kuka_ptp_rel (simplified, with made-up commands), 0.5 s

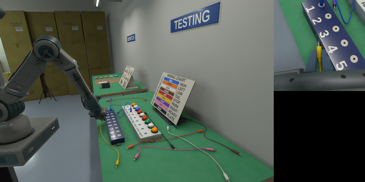R joints 5 40 28 126 83 16 28, 459 257 48, 9 58 -81, 100 -8 5, 10. Torso joints 486. Base. Camera 718 -691 514, -1 96 -28, 100 -1 -6

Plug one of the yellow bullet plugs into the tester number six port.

PTP_REL {A1 -29.93, A2 -14.38, A3 -27.65, A4 -2.09, A5 -35.25, A6 2.97, A7 37.38}
GRIP(0.4)
